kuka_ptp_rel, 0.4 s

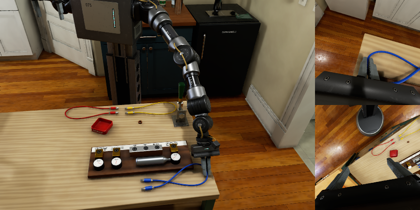R joints 161 19 -120 121 -50 55 -166, 361 -137 494, 0 0 -100, 0 100 0, 110. L joints 70 46 -120 32 -18 9 -55, 663 692 16, 54 25 -81, 42 -91 0, 5. Torso joints 780. Camera 1327 648 879, -75 -20 -62, -27 96 1

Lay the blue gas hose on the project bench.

R: PTP_REL {A1 0.14, A2 0.29, A3 0.03, A4 0.31, A5 0.01, A6 -0.06, A7 0.08}
L: PTP_REL {A1 5.45, A2 3.98, A3 -0.24, A4 9.09, A5 -3.13, A6 -4.44, A7 -1.04}
L: GRIP(6.3)
